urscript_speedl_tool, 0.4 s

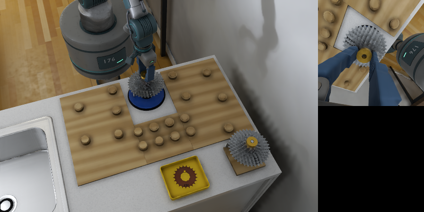R -59 1014 829, -3 100 5, -54 -5 84, 35. Base. Camera 1160, 0 84 55, 100 0 0

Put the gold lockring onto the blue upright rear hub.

speedl(in_tool([-0.001, -0.001, 0.017, 0.00, 0.00, 0.00]), a=5)
rq_move(193)
set_base([0.000, 0.000, 0.000])
